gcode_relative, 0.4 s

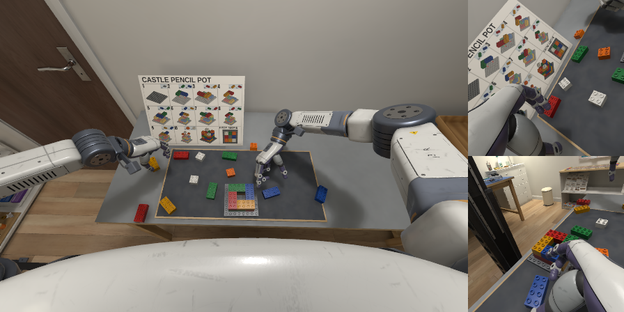R 397 -147 82, -68 -20 -71, -28 96 0, 73, tips 15 -8 124, 21 102 125, 5 58 111, -10 40 66, -22 39 59. L 451 260 141, 0 0 -100, -82 57 0, 54, tips 15 -12 125, 24 -81 126, 7 -82 125, -10 -40 66, -21 -39 59. Base. Head -1 58. Camera 119 -1 696, 53 -1 -85, -2 -100 0

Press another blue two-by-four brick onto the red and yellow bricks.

T1 G91 G1 X0.0 Y0.0 Z0.0 A0.0 B0.0 C0.0 S95.4
T1 M100 (index) 1.1 0.9 -0.2
T1 M100 (middle) 0.9 21.7 0.9
T2 G91 G1 X0.0 Y0.0 Z0.0 A0.0 B0.0 C0.0 S54.2
